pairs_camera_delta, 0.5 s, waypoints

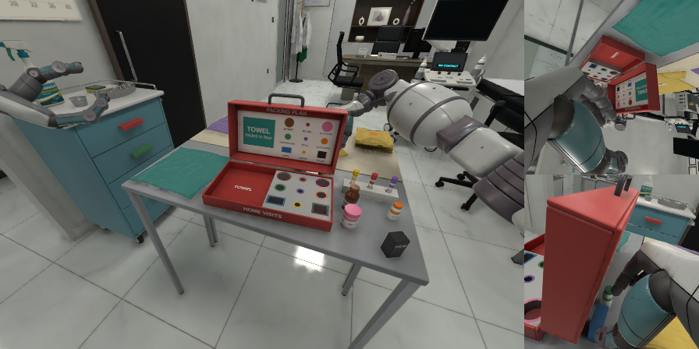R 224 -103 722, -26 92 29, -94 -31 14, 35, tips 22 20 153, 22 96 155, 8 54 93. L -378 -194 444, 68 -62 39, -56 -78 -26, 52, tips 21 -22 153, 30 -94 155, 6 -94 154. Base. Head -6 36. Camera 441, 0 -81 -59

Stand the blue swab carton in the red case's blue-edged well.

R: position x=-5 y=+11 z=+5 rotation rx=+0.0 ry=-0.5 rz=-1.0 grip=+1 thumb thumb_x=+0 thumb_y=+0 thumb_z=+0 index index_x=+0 index_y=-1 index_z=+0 middle middle_x=+0 middle_y=+0 middle_z=+0 | L: position x=+0 y=-2 z=+1 rotation rx=-0.9 ry=-0.2 rz=-1.5 grip=+1 thumb thumb_x=+0 thumb_y=+0 thumb_z=+0 index index_x=+0 index_y=+0 index_z=+0 middle middle_x=+0 middle_y=+0 middle_z=+0 | base forward=+0 left=+0 turn_left=+0.0
